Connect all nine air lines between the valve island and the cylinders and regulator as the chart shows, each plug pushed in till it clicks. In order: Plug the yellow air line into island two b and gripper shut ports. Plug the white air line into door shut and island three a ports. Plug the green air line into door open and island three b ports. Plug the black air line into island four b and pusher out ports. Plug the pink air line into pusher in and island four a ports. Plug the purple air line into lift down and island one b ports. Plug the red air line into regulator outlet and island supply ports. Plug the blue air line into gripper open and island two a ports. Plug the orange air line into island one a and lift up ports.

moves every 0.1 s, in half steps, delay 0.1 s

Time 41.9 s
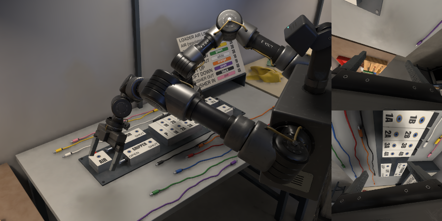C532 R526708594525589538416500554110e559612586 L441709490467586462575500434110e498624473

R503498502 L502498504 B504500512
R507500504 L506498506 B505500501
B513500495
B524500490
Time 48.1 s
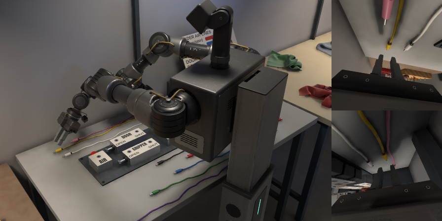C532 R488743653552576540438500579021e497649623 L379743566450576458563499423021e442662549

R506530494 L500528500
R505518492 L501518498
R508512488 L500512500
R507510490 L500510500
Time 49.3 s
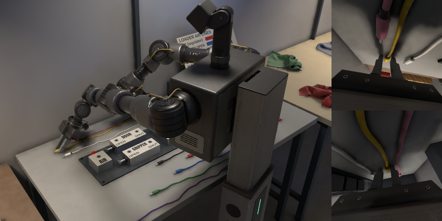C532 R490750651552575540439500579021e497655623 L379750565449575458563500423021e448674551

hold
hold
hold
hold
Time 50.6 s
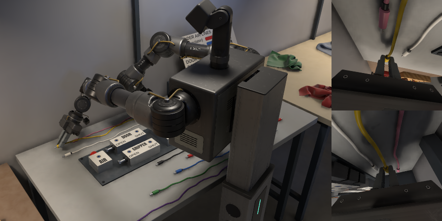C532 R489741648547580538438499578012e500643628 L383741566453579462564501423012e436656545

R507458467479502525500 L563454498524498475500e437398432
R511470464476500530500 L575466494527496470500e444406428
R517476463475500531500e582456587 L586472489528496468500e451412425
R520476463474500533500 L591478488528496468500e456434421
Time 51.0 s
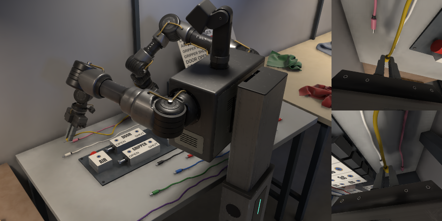C532 R491734641530592524438500579012e512629642 L397733565468592477565503424012e425638531

R521478464474500533500 L596480488528496468500e458454418
R523480465474500533500 L596482488529496466500e457480415
R526482464472500532500 L598484489529496466500e460492412
R528482468475500531500 L598486489528496468500
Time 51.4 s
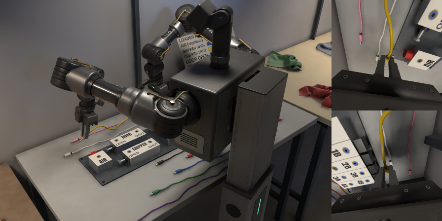C532 R496730634508599507438500579012e531625658 L416729563489599495568504427012e417631514

R529484471475500531500 L600486489528496468500e469518420
R530484472475500531500 L600486489528496468500e470530418
R532486473474498533500 L600488489528496468500
R532486473474498533500 L600488489528496468500
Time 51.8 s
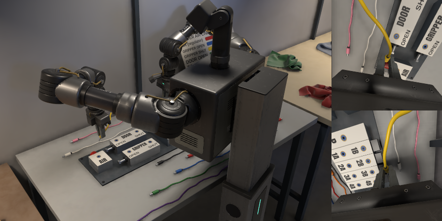C532 R503726628483598487438500578012e553628669 L439726561511598517571504429012e411635498

R534488474475500531500 L600488489528498468500
R534486477475500531500 L600488489528498468500
R534488477474500533500 L599490488529498466500
R536490478475498531500 L596492488528496468500
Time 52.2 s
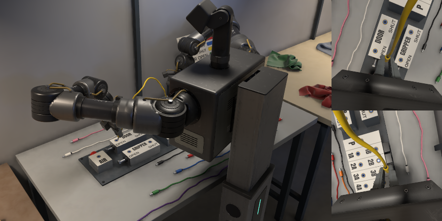C532 R509723623465590473438500578012e580637675 L456723560528590534572503431012e408644484

R533496479475498531500 L593496489528496468500
R529500481475500531500 L588500490528496468500e502566442
R523504484477500528500 L573506490526498471500
R518506488479500525500 L559508493522498476500
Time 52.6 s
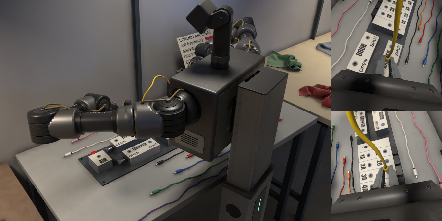C532 R515723619448574458437500578012e603648673 L473723558544575550575501433012e408657473

R510506492485500519500 L538508496516498482500
R505506496490500512500 L523508498510498488500
R501504498 L511504498
R501502498499500502500
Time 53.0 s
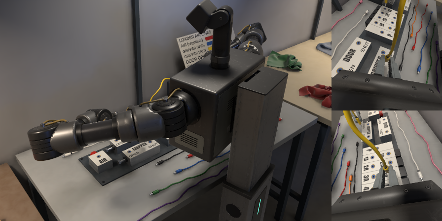C532 R516724618441565453437500578012e610652671 L479724557549566557575500434012e410665468

hold
L500502500
R500500500
hold
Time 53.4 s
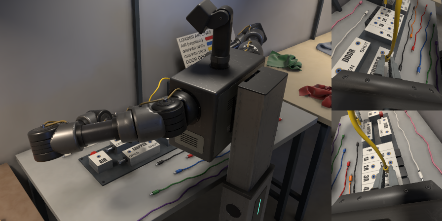C532 R516724618441566453437500578012e611652671 L479724557549566557575500434012e410665468

hold
hold
hold
R495502497 L504502505
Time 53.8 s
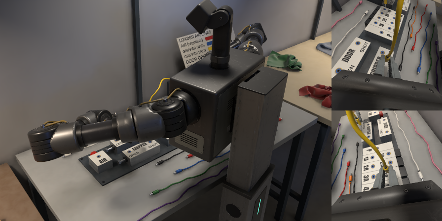C532 R516724618441566453437500578012e611652671 L479724557549566557575500434012e410665468

R487504494 L507504512
R478508490 L509508520
R470512488 L510512528501500498500
R463516483e448506514 L514516533
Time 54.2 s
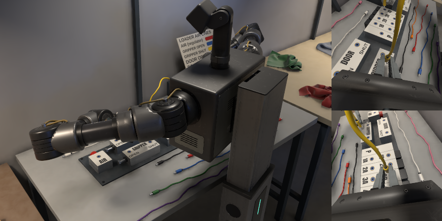C532 R512726616441566453437500578012e605653673 L481726561550566557575500434012e410667472

R463520483e442506512 L516518534
R468522486e451510509 L512520529502500501500
R478522490 L509522523
R487522494 L505522510
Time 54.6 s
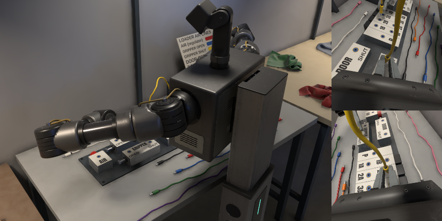C532 R506730614441566453437500578012e595655675 L483730567550565557575500434012e411671479

R495522497 L505522503
R498520499 L500520500
R501516498 L500518500
R502514501 L500516500
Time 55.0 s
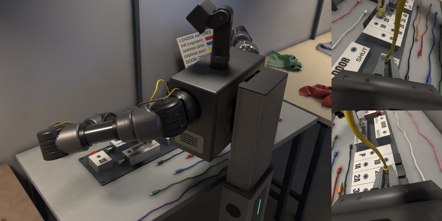C532 R505734613441565453437500578012e593657675 L484734568550565558575501434012e412674479

R502510501 L500510500
L500506500
hold
hold
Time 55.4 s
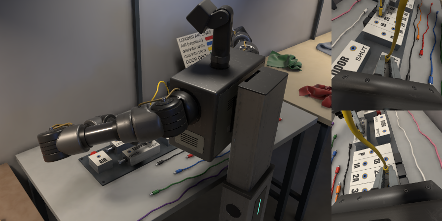C532 R505735613441565453437499578012e593658675 L484735568550565558575501434012e412675479

hold
R502514501 L500514500
R502522501 L500522500
R502526501 L500526500
R502526501 L500524500
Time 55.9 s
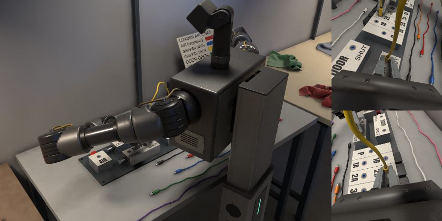C532 R505736613440564453437499578012e593659674 L484736568550564558575501434012e412676478

R502524501 L500524500
hold
R502516501 L500516500
R502508501 L500508500
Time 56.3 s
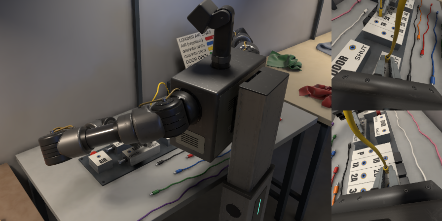C532 R505736613440564452438499578012e593660674 L484736568550564559575501434012e412677478

R502502501 L500502500
R502498501 L500498500
R502500501 L500500500
R502504501 L500504500
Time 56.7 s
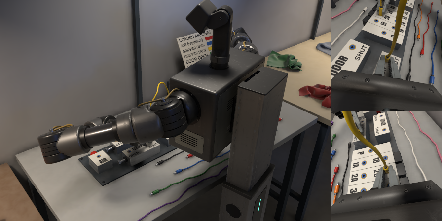C532 R505736613441565453437500578012e593659675 L484736568550565557575500434012e412676479

hold
hold
hold
R499500502500500500500 L499500502500500500500
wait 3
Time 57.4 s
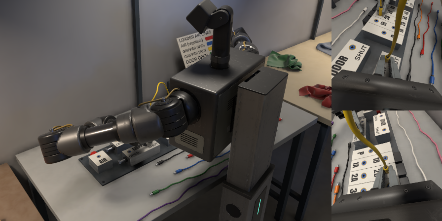C532 R505736613441565452437500578012e593659675 L484736568550565557575500434012e412676479

R500500500500500500500 L500500500
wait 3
R500500500500500500514 L500500500500500500515
L500500500500500500514
hold
hold
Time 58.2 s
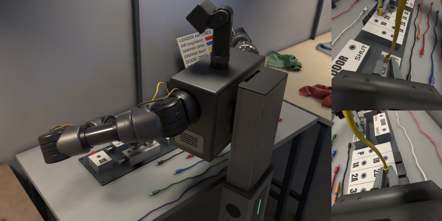C532 R505736613441565452437500578019e593659675 L484736568550565557575500434027e412676479

hold
hold
R502500501 L498500499
R508494505 L494494494
R516486513501500498500 L488486485497500501500
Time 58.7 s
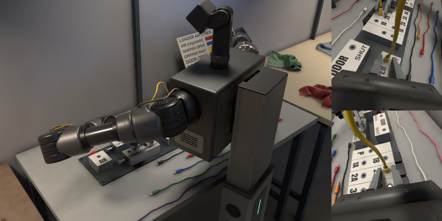C532 R505736614441565452437500578026e594659674 L483736567550565557575500434026e412676478

R524472518503500495500 L480474475495500504500
R526460522505500492500 L472464470493502507500
R526452519511500486500 L465456470489502514500
R518448516516500479500 L462456470484502518500
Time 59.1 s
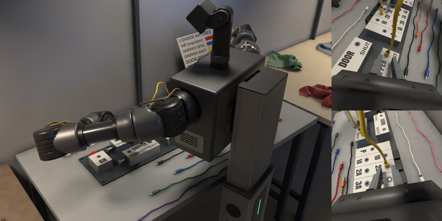C532 R510729618445570455437500578026e600652674 L478729562547570554575501434026e410666475

R508448510519502474500 L459460478478502524500
R499450509520502470500 L453464484474504526500
R495454508523500468500e407416504 L444468490471504529500
R492454512525500466500e397404497 L437474495471502529500
